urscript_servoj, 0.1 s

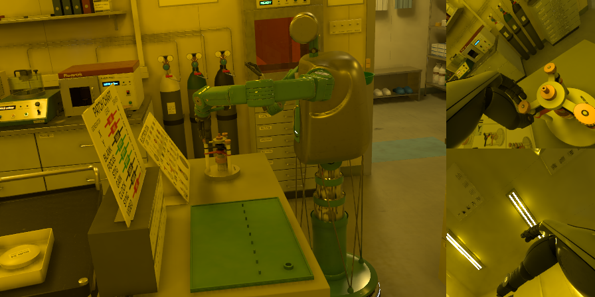R joints 42 70 -82 139 -105 -93 112, 377 -251 347, 93 0 36, -36 0 93, 96, tips 15 -12 123, 21 106 124, 4 106 125. L joints 107 50 -106 96 113 -48 -29, 517 181 168, 0 1 -100, -41 91 1, 32, tips 15 -23 125, 24 -70 125, 6 -70 125. Torso joints 331. Base. Camera 210 1930 702, 13 -94 -31, -99 -11 -8
servoj([0.7299, 1.2236, -1.4374, 2.4194, -1.8398, -1.6283, 1.9468]) # right
rq_move(0) # right
set_thumb([0.015, -0.012, 0.123]) # right
set_index([0.021, 0.106, 0.124]) # right
set_middle([0.004, 0.106, 0.125]) # right
servoj([1.8619, 0.8714, -1.8482, 1.6682, 1.9769, -0.8438, -0.5144]) # left
rq_move(171) # left
set_thumb([0.015, -0.023, 0.125]) # left
set_index([0.024, -0.070, 0.125]) # left
set_middle([0.006, -0.070, 0.125]) # left
set_torso([0.331])
set_base([0.000, 0.000, 0.0000])

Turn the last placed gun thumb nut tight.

servoj([0.7298, 1.2233, -1.4372, 2.4200, -1.8395, -1.6282, 1.9459]) # right
servoj([1.8641, 0.8765, -1.8506, 1.6757, 1.9678, -0.8354, -0.4974]) # left
set_index([0.024, -0.071, 0.125]) # left
set_middle([0.006, -0.069, 0.125]) # left
set_base([0.000, 0.000, 0.0001])
